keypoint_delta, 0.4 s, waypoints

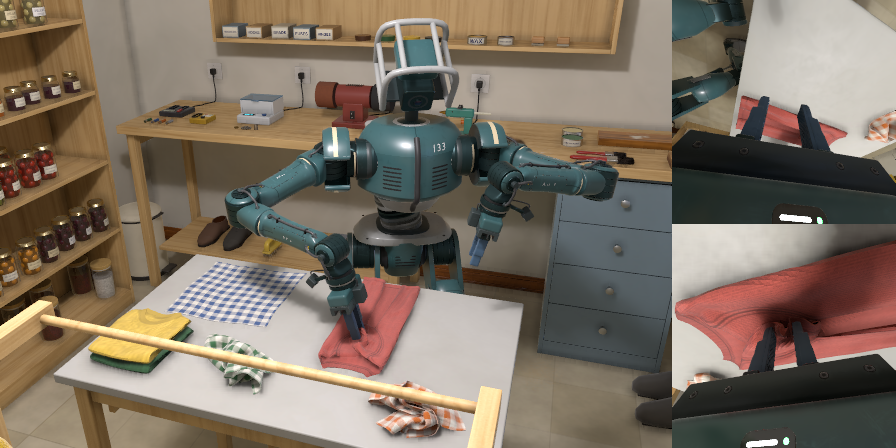R 31 833 1240, 26 96 -10, 32 1 95, 23. L 317 700 1348, -26 97 3, -15 -1 -99, 39. Base. Camera 1661, -1 41 91, 100 2 0

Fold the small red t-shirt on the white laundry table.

R500500500504500509498499490 B499500500
